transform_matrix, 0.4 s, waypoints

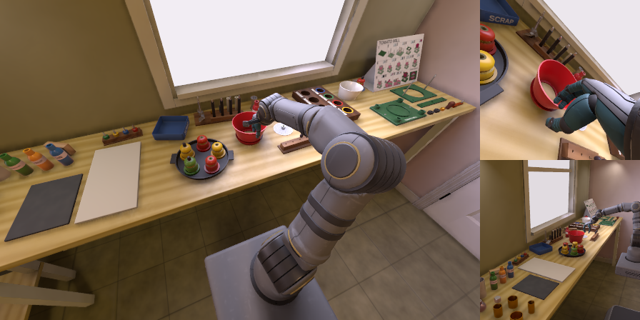R 517 -140 130, 1 0 -100, 97 -24 1, 28, tips 12 19 104, 20 59 105, 5 59 105. Base. Camera 12 130 613, 61 -24 -76, -36 -93 0
matrix: 0.241 0.971 0.006 0.517 0.971 -0.241 0.003 -0.140 0.004 0.005 -1.000 0.130; gripper: 0.028; thumb: 0.012 0.019 0.104; index: 0.020 0.059 0.105; middle: 0.005 0.059 0.105
base: 0.000 0.000 0.000

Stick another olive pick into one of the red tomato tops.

matrix: 0.529 0.848 0.007 0.499 0.848 -0.529 0.002 -0.312 0.005 0.005 -1.000 0.124; middle: 0.005 0.060 0.105
